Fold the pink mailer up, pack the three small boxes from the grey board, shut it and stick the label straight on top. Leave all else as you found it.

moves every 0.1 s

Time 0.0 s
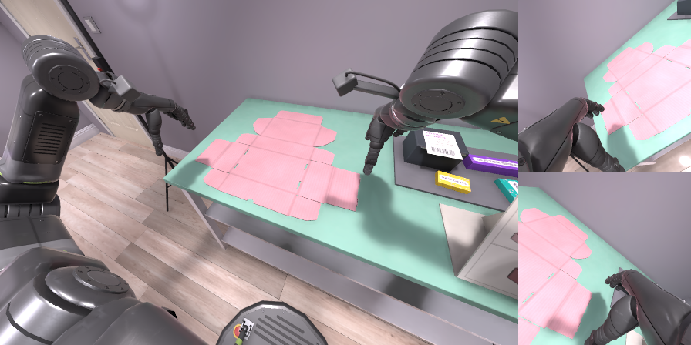C547 R561568322500600500543500590096t515488623i521606624m504606625r487607622l472604602e613537253 L444565343500600500457500410096t515512623i521394624m504394625r487393622l472396602e384566287 E527538

R500499499 L500499499
E490503
E465511
R501499498 L501498498 E432522
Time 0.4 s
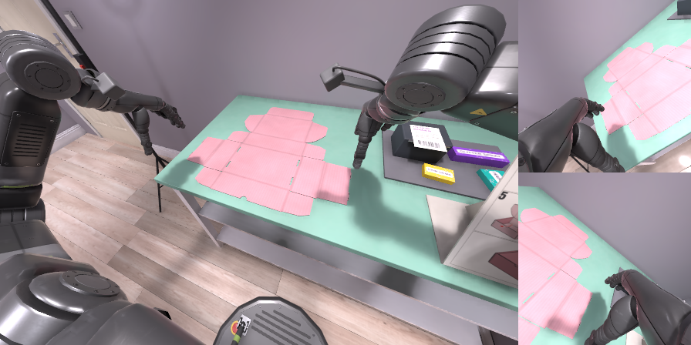C549 R553567327500600500536500593096t515488623i521606624m504606625r487607622l472604602e610537262 L435564338500600500464500407096t515512623i521394624m504394625r487393622l472396602e380566277 E522540

E404531
E390535
E396533
E420526
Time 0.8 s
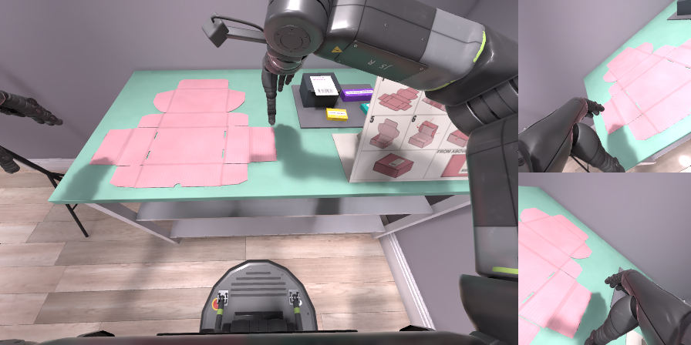C558 R507564340500600500493500600096t515488623i521606624m504606625r487607622l472604602e586533305 L395561299500600500507500400096t515512623i521394624m504394625r487393622l472396602e370562221 E496548

hold
hold
hold
hold
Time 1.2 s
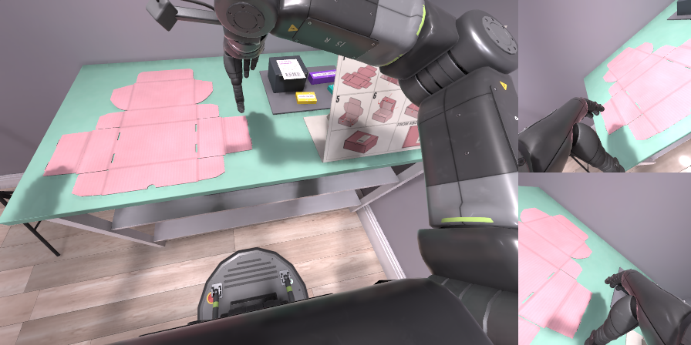C560 R494563340500600500482500598096t515488623i521606624m504606625r487607622l472604602e577532314 L387560287500600500518500402096t515512623i521394624m504394625r487393622l472396602e372561207 E490550

hold
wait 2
B500502500
B499508501
B497518501
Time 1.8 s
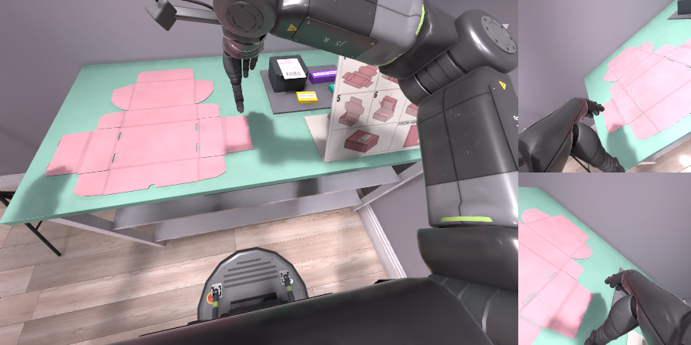C560 R494563340500600500482500598096t515488623i521606624m504606625r487607622l472604602e576532314 L387560287500600500518500402096t515512623i521394624m504394625r487393622l472396602e371561207 E490550

B495529502
B494539503
B493547504
B492552504
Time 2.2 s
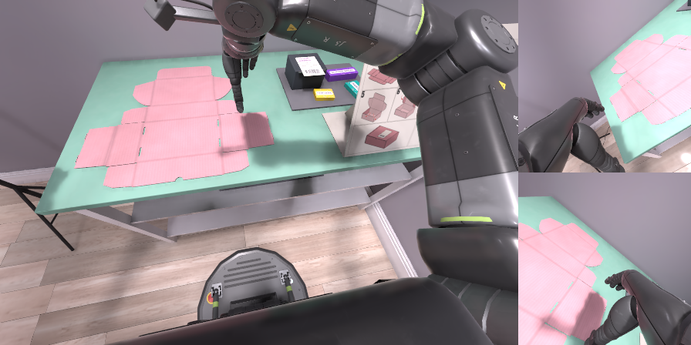C560 R494563340500600500482500598096t515488623i521606624m504606625r487607622l472604602e579532315 L387560287500600500518500402096t515512623i521394624m504394625r487393622l472396602e374562208 E490550

B491555504
B490557504
B491557505
B491555505
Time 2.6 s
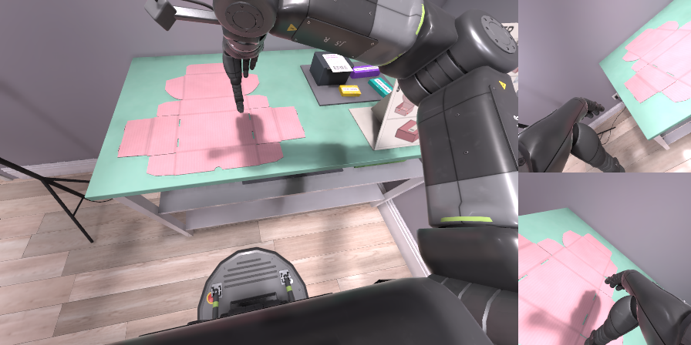C560 R494563340500600500482500598096t515488623i521606624m504606625r487607622l472604602e580532315 L387560287500600500518500402096t515512623i521394624m504394625r487393622l472396602e375562209 E490550

B492550504
B493543503
B495534502
B496525502
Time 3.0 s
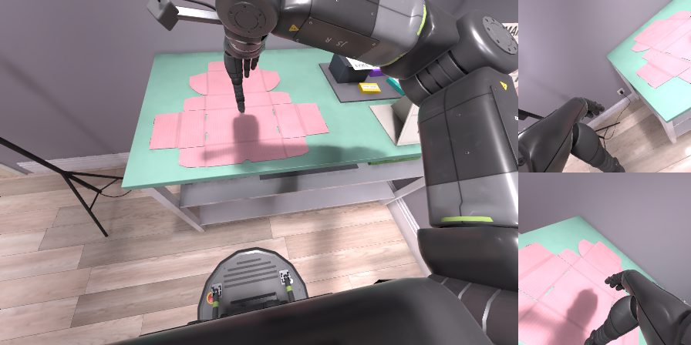C560 R495563340501600500482500598096t515488623i521606624m504606625r487607622l472604602e580532315 L388560288500600500518500402096t515512623i521394624m504394625r487393622l472396602e374561208 E490550

B498514501
hold
hold
hold
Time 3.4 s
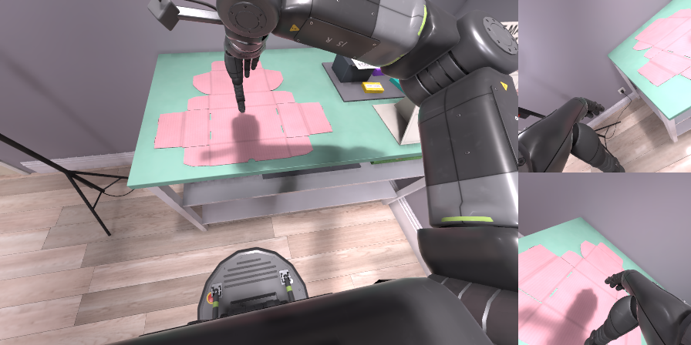C560 R495563340500600500482500598096t515488623i521606624m504606625r487607622l472604602e577533314 L388560288500600500518500402096t515512623i521394624m504394625r487393622l472396602e371561207 E490550

hold
hold
hold
hold
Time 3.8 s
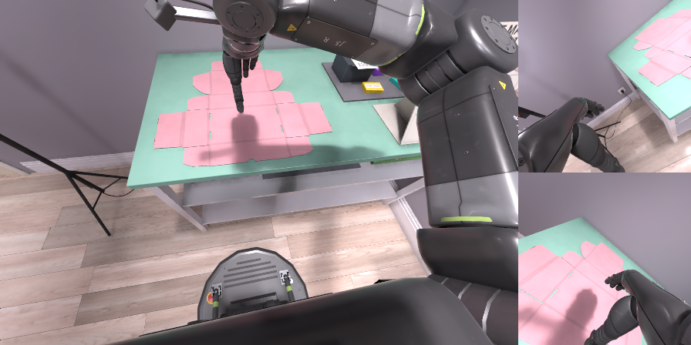C560 R494563340500600500482500598096t515488623i521606624m504606625r487607622l472604602e577532314 L387560287500600500518500402096t515512623i521394624m504394625r487393622l472396602e372561207 E490550

hold
hold
hold
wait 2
R500500498499500501500
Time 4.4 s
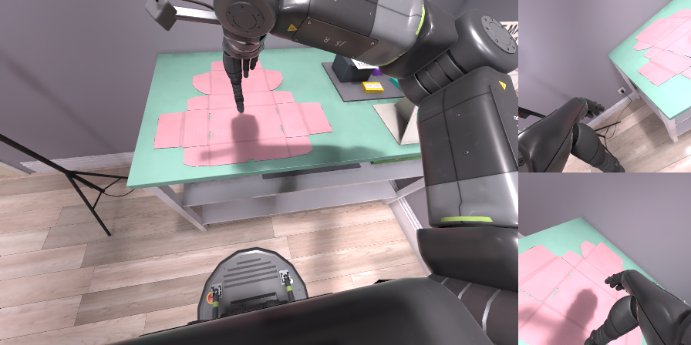C560 R494563340500600500482500598096t515488623i521606624m504606625r487607622l472604602e577532314 L387560287500600500518500402096t515512623i521394624m504394625r487393622l472396602e372561207 E490550

R498502496497500503500
R496504493494500505500e501501500
R494505491492500506500e503498499
R493505489490501508500e504499499
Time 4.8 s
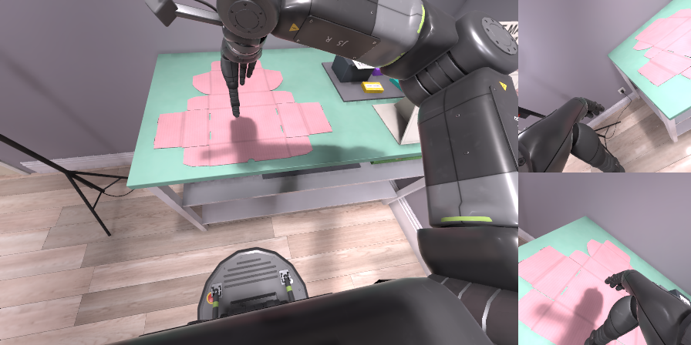C560 R492565336493599490482508598096t515488623i521606624m504606625r487607622l472604602e577533314 L387560287500600500518500402096t515512623i521394624m504394625r487393622l472396602e372561207 E490550

R491506486488501510500e503503500
R489506484485502511500e504505500
R487504482483503513500e503505500
R485502479481504515500e505503499
